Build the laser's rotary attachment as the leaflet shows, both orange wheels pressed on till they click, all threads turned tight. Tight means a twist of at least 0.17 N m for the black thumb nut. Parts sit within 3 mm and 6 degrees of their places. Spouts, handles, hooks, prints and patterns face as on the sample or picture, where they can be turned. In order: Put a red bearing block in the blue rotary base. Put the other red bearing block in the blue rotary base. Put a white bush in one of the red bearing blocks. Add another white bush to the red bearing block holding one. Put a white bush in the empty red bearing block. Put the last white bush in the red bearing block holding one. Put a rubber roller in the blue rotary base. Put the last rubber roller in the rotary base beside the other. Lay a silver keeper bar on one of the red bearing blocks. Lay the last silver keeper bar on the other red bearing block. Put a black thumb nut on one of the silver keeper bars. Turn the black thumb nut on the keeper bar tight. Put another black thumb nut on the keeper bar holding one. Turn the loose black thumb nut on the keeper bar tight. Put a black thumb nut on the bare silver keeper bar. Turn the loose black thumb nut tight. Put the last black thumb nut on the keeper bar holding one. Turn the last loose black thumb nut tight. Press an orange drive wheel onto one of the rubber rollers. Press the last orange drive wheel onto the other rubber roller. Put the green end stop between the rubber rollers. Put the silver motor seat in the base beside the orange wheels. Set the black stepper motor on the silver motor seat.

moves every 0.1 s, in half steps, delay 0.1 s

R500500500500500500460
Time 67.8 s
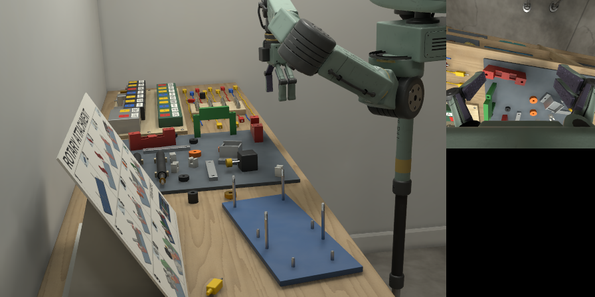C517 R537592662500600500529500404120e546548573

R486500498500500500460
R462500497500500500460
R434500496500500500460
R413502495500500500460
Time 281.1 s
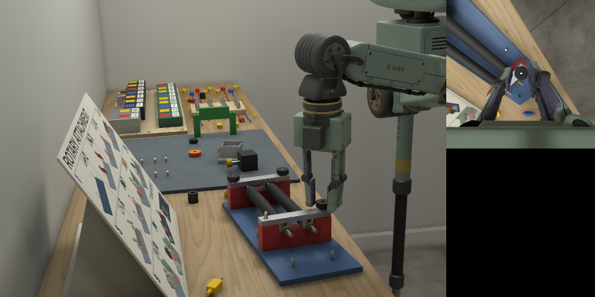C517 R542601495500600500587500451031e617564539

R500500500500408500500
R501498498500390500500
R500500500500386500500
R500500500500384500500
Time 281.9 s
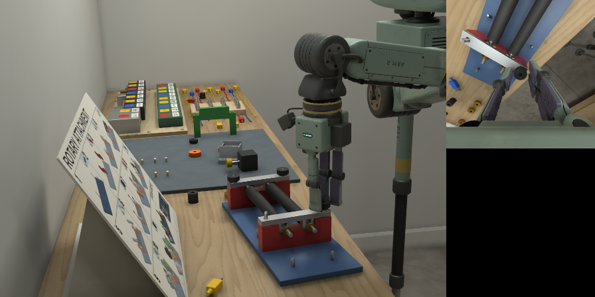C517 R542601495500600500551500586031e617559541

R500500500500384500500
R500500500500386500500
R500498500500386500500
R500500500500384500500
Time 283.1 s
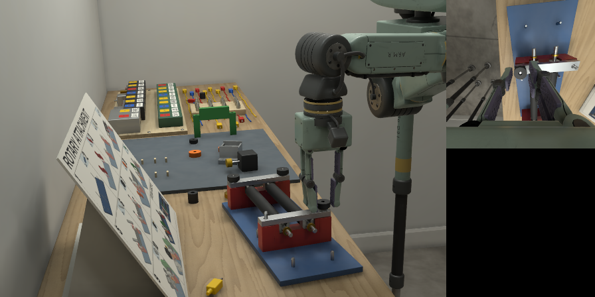C517 R542601495500600500408499461031e618552543

R500502500502386501500e498500499
R500498500500384500500e499504497
R500500500500384500500
R500500500500386500500e499494502
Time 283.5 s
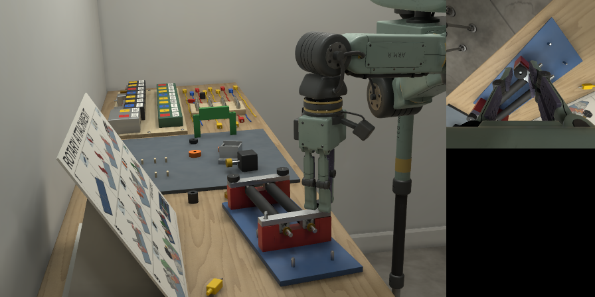C517 R542601495500600500465500406031e618552543

R500498500500390500488e499506497
R500500500502428501500
R500502500502468501500
R500500500500494500500
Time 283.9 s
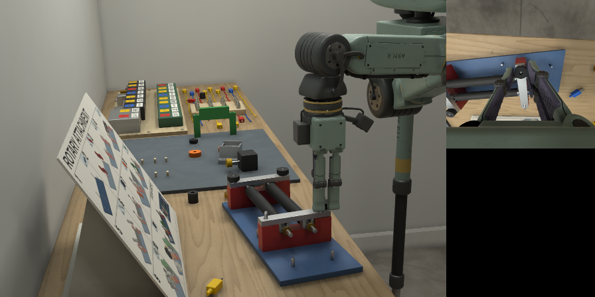C517 R542601495499600500518500402023e618553543

hold
R500500500500504500500
R500500500500502500495
hold
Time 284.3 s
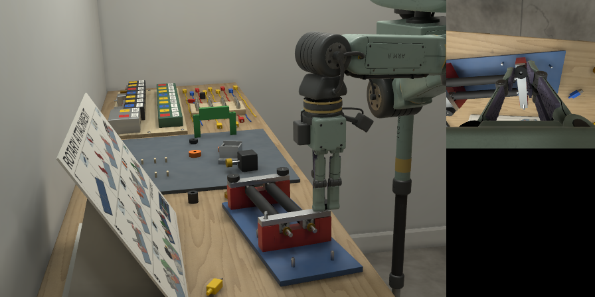C517 R542601495500600500517500402023e618553543

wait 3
R500500500500546500500
R500500500500592500500
R500500500500612500500
R500500500498614499500
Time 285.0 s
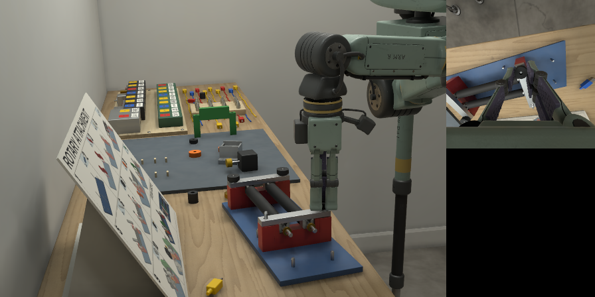C517 R542601495500600500476500403023e618555542

R500500500500616500500
R500500500500618500500
R498500499499616502500
R498500499499616502500
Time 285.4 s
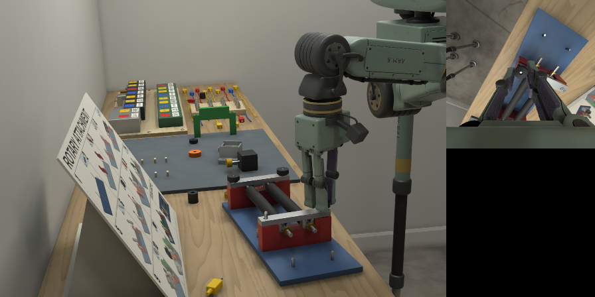C517 R542601495500600500412500453023e618558541

R498500499499614502500
R498500499499616502500
R498500499499614502500
R498500499499616502500
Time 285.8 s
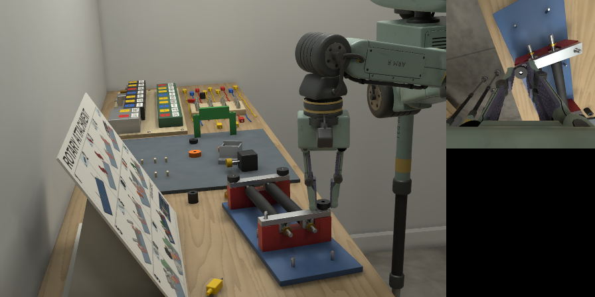C517 R542601495500600500405500533023e618561540

R498500499500614500500
R496500500500616500500e498504499
R497500501500616500500e499494502
R497500501499616502500
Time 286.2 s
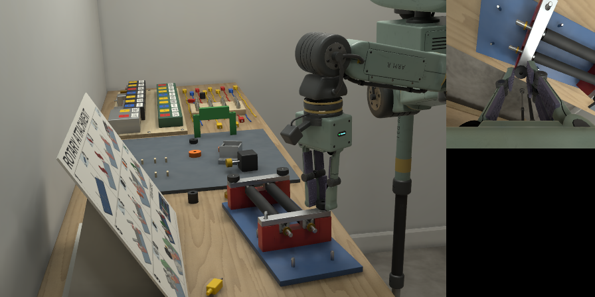C517 R542601494500600500460500592023e617562540

R497500501500616500500
R497500501500618500500
R497500501500616500500e500498500
R497500501500616500500e503488503
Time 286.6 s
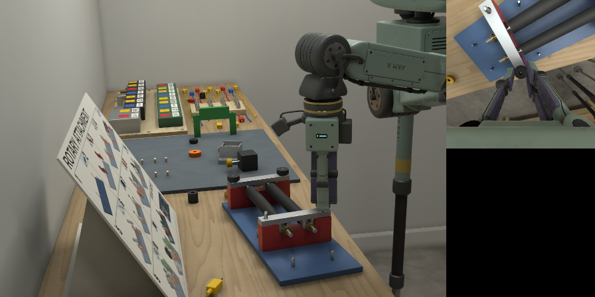C517 R542601494500600500541500591023e617563539

R499500502500616500500
R499500502500616500500
R499500502500616500500
R499500502500616500500e498504499
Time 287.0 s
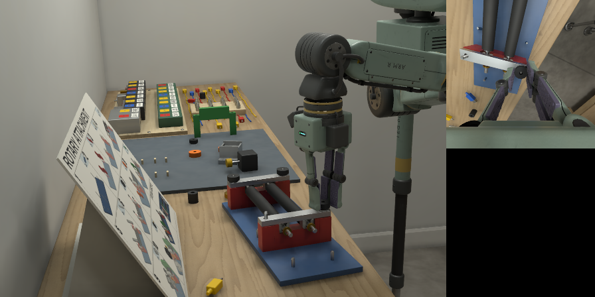C517 R542601494500600499595500532023e617563539

R499500502500618500500e500486504
R499500502500608500510
R499500502500572500508
R499500502500534500500
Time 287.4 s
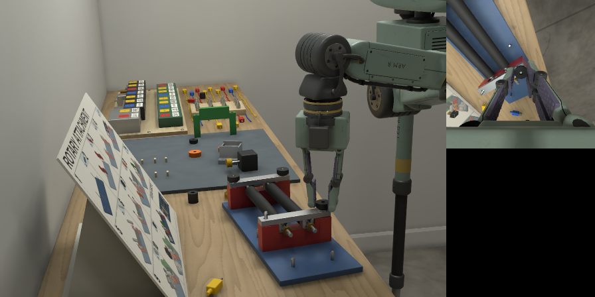C517 R542601495499600500589501455024e617562540

R500500500500506500500
R503500499500488500500
R503500499500450500500
R500500500500410500500
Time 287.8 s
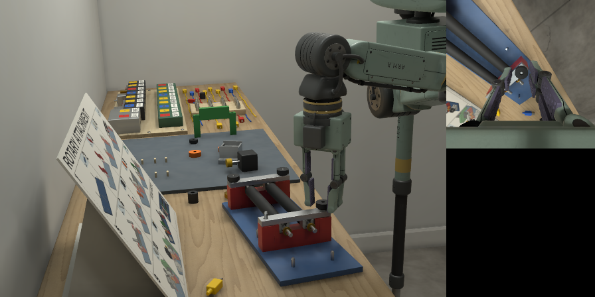C517 R542601495499600500589500455033e618562540

R500500500500388500500
R500500500502384501500
R500500500502382501500
R500500500500384500500
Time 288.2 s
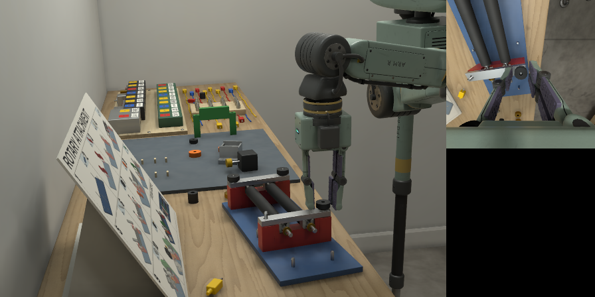C517 R542601495499600500595501531031e618559540

R500500500500384500500
R500500500500386500500
R501500498500386500500
R500500500502384501500
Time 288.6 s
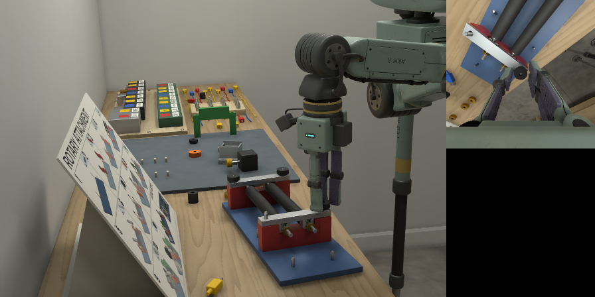C517 R542601495500600500542500591031e618556542

R500500500502384501500
R500500500500386500500
R500500500500384500500
R500500500500386500500e502496501
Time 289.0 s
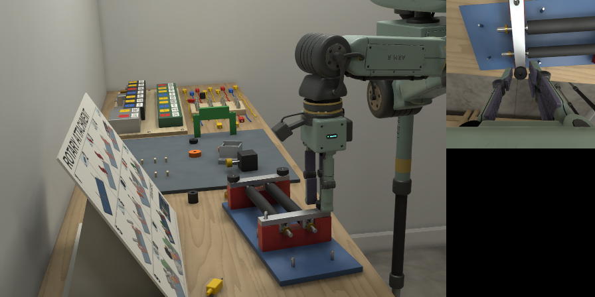C517 R542601495500600500461500592031e617553543

R500498500500384500500
R500500500500386500500e499494502
R500500500500386500500e500502500
R500500500500384500500
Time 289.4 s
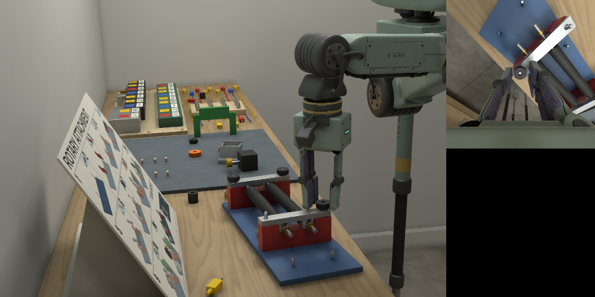C517 R542601494500600500406500533031e618552543

R500500500500386500500e500500500
R500500500500384500500e502510496
R502502501502384501500
R500500500502386501500
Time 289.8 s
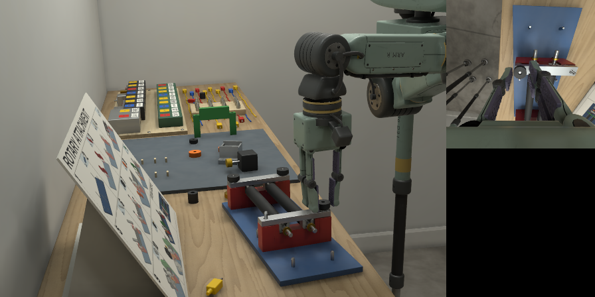C517 R542601495500600500412500452031e618553543

R500498500500386500500e500502500
R500500500500384500500
R500502500500386500500e500500500
R500498500500390500488e499504497
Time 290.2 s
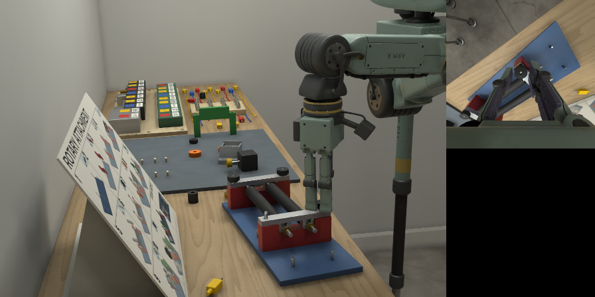C517 R542602494500600500475500403031e618552543

R499500502500428500500
R500502500500468500500
hold
R500498500500502500500
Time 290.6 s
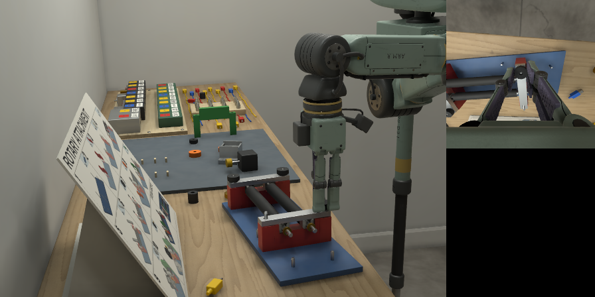C517 R542601495500600500519500402023e618553543

hold
R500498500500502500495
hold
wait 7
R500498500500546500500
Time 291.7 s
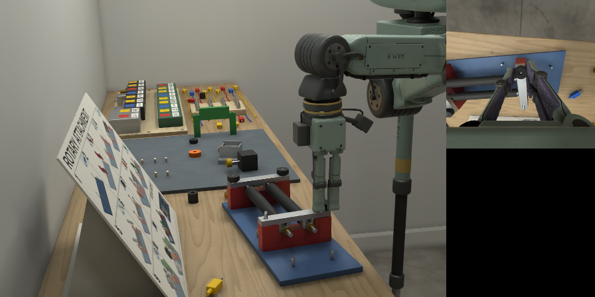C517 R542601495500600500517500402023e618553543

R500498500500592500500
R500498500500614500500
R500498500500614500500
R500498500500618500500
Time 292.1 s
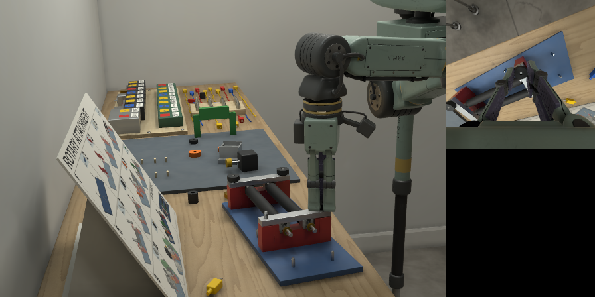C517 R542601495500600500457500410023e618556542

R498498499500618500500
R498498499500616500500
R498498499499616502500
R498498499499616502500
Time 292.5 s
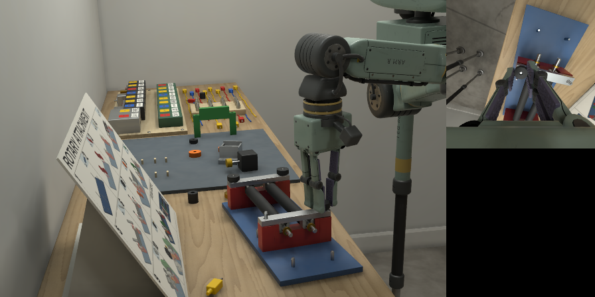C517 R542602495500600500404500471023e618559541

R498498499499616502500
R498498499500614500500
R498498499500616500500
R497498501499614502500
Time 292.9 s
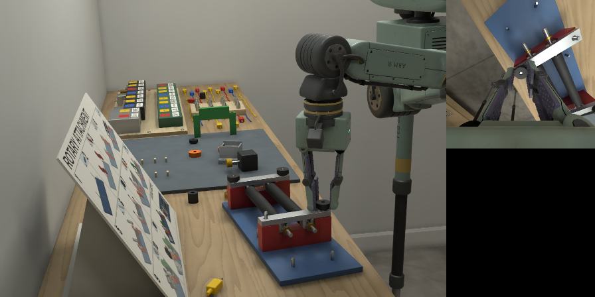C517 R542602495500600500414500551023e617562540

R497498501499614502500
R497498501500614500500e499494502
R497498501500614500500
R497498501500618500500
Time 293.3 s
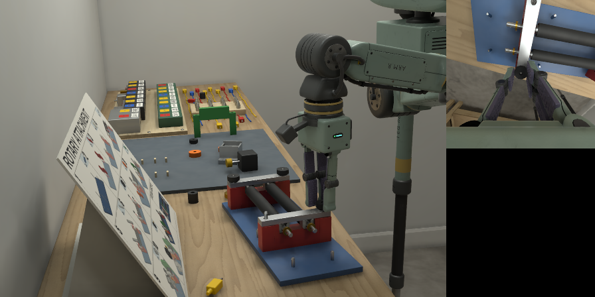C517 R542602494500600500480500598023e618562540

R497498501500616500500
R497498503502616501500
R498498504502616501500e501490503
R499498502500614500500
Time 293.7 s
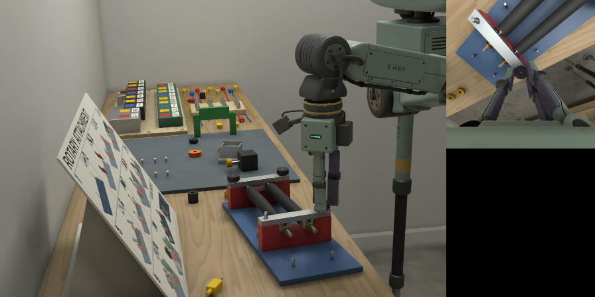C517 R542602494500600500558500581023e617563539

R499498502500616500500
R499498502500616500500
R499498502500616500500e500500500
R499498502500618500500e500486504
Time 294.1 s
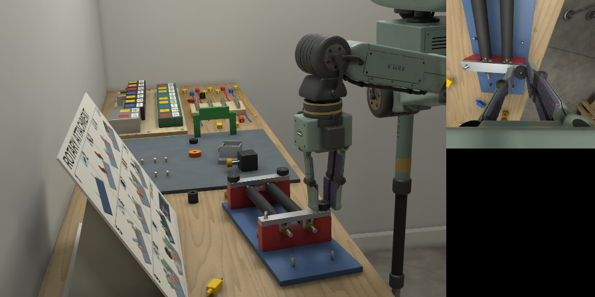C517 R542602494500600500599500512023e617563539

R499498502500608500510
R499498502500574500508
R500500500500534500500
hold
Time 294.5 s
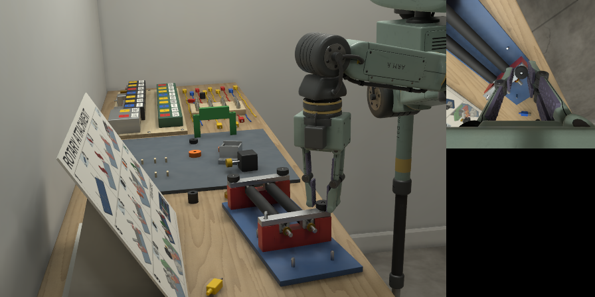C517 R542601495499600500587500450031e617563539

R500500500500488500500
R500500500500448500500
R500500500500410500500
R501500498500390500500
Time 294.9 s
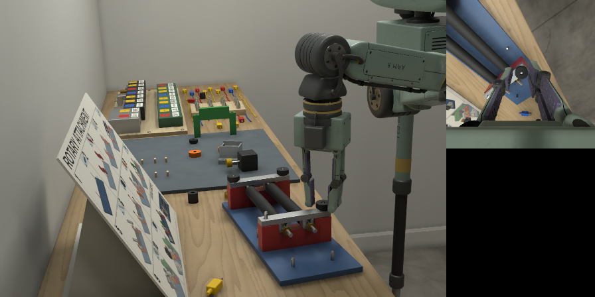C517 R542602495500600500596500471031e618562540

R500498500500386500500
R502500501500384500500
R500500500500386500500
R501500498500384500500e501478507
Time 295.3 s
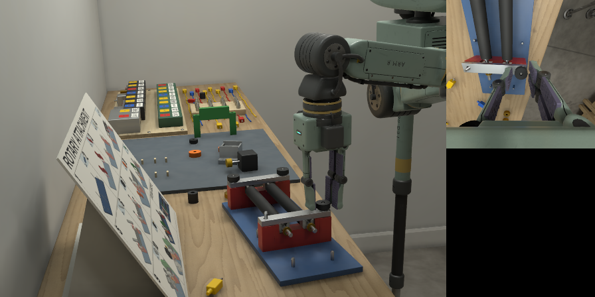C517 R542601495500600500587500550031e618559541

R500500500502384501500
R500500500502384501500
R500500500500384500500
R500500500500384500500
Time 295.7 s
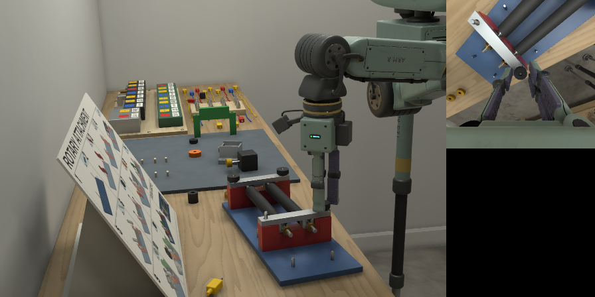C517 R542601495500600500522500598031e617555542

R500498500500384500500
R502500501500384500500e500490504
R500500500500386500500e502500501
R500500500500384500500
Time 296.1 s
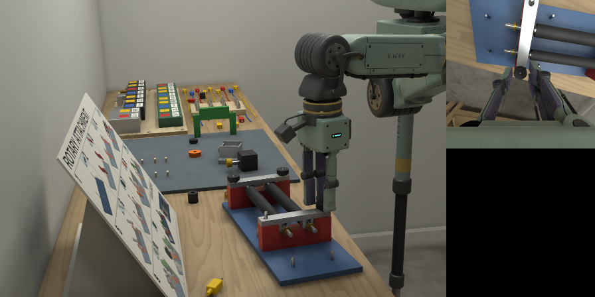C517 R542602495500600500443500582031e618553543

R500500500500384500500e500500500
R500500500500386500500e501506498
R500500500500386500500
R500498500500384500500e500500500
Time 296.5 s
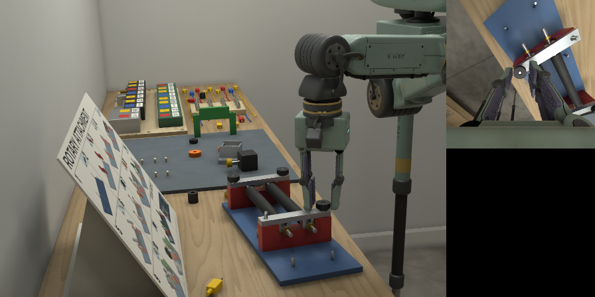C517 R542602495500600500401500513031e618552543

R500498500500384500500e501506498
R500502500502386501500
R500500500500384500500e500500500
R500500500500382500500e501504498
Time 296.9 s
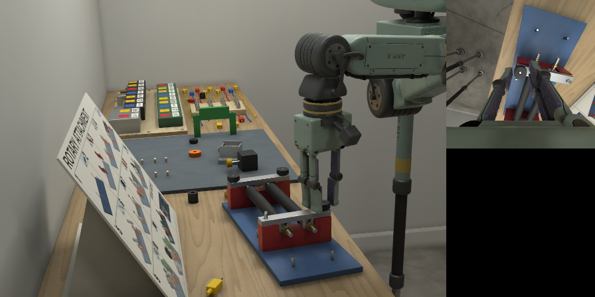C517 R542601495499600500423500436031e618553543

R500500500500386500500
R500500500500386500500e498490504
R500500500500394500488e499504497
R500502500502426501500
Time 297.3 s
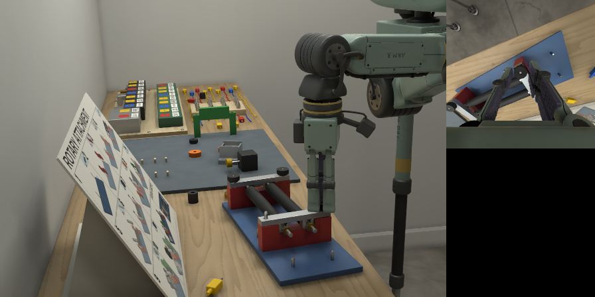C517 R542601495500600499496499400031e618552543

R500500500502468501500
R500498500500494500500
hold
R500498500500504500500
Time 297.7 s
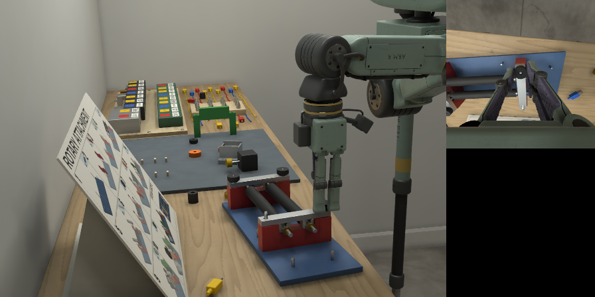C517 R542602494500600500519500402023e618553543

R500498500500502500495
hold
hold
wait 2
R499498502500546500500
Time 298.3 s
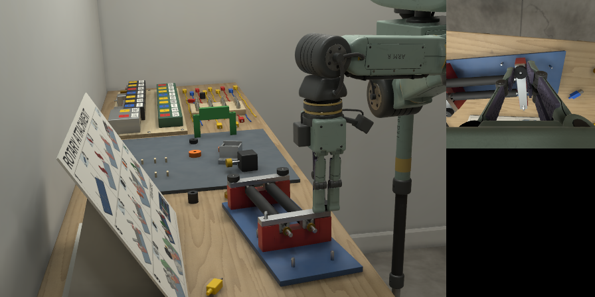C517 R542602494500600500518500402023e618553543

R499498502500594500500
R500498500500614500500
R500498500500612500500
R500498500500616500500
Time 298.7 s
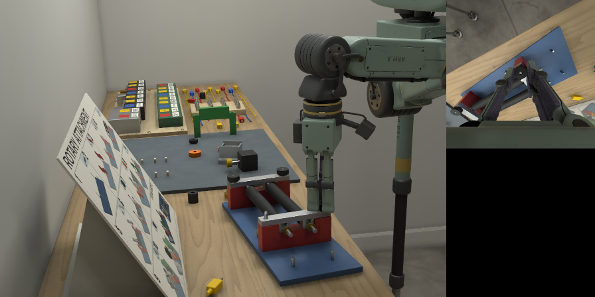C517 R542602495500600500447500415023e618556542

R500498500500614500500
R500498500499614502500
R500498500499616502500
R500498500499614502500
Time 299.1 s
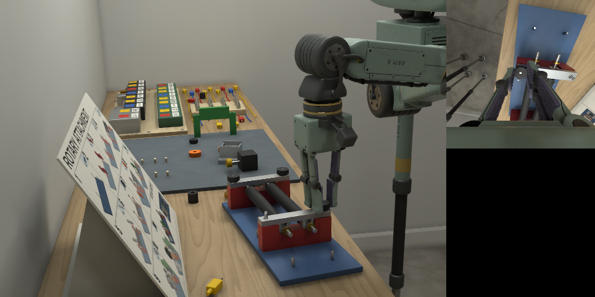C517 R542602495500600500402500481023e618559540

R498498499500616500500
R498498499500614500500
R498498499499614502500
R498500499499614502500
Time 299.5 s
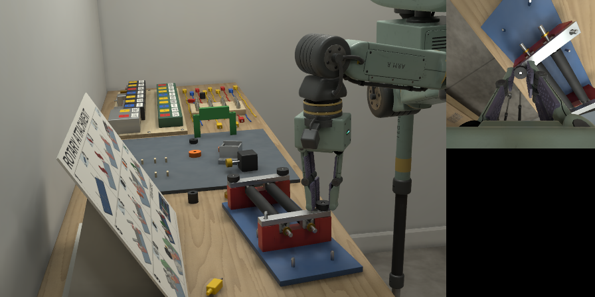C517 R542602495500600500420500560023e618562540

R498500499499614502500
R498500499499614502500e503492503
R497500501499614502500
R497500501500614500500
